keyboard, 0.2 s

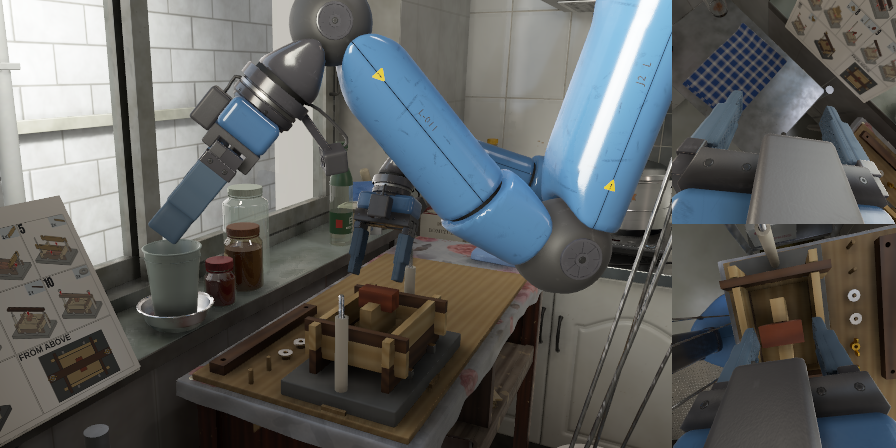R 66 313 941, -20 90 -38, -88 -1 47, 65. L -148 131 569, -64 76 -7, -11 0 99, 94. Base. Camera 496, 0 24 97, 100 -1 0

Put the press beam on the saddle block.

R> a24 r11 w16
